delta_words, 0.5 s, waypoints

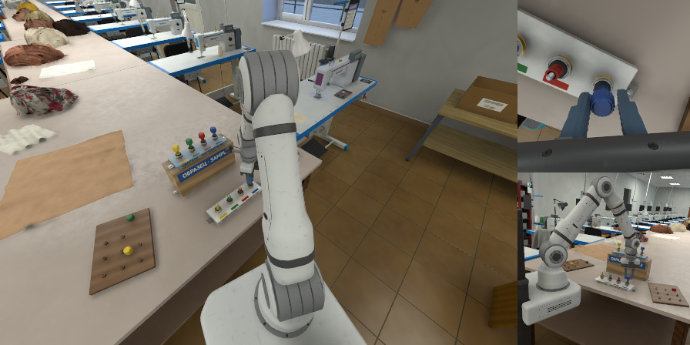R -38 648 574, 0 100 0, 24 0 97, 30. Base. Camera 730, 0 73 69, 100 0 0

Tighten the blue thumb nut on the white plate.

R right 0 ccw 68 B500500500
